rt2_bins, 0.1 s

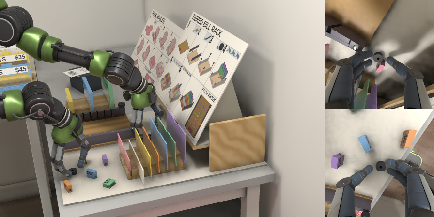R 408 -178 30, 0 0 -100, -88 -47 0, 31, tips 0 -24 146, 12 23 147, -12 24 147. L 665 -57 31, 8 -14 -99, 88 48 0, 31, tips 0 25 146, 12 -24 147, -12 -24 147. Base. Camera 352 -1324 691, 25 88 -41, 95 -29 -5

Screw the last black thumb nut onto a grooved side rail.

0 128 128 127 128 128 128 193 128 128 128 128 128 128 128 128 128 128 128 127 128 128 128 192 128 128 128 128 128 128 128 128 128 128 128 128
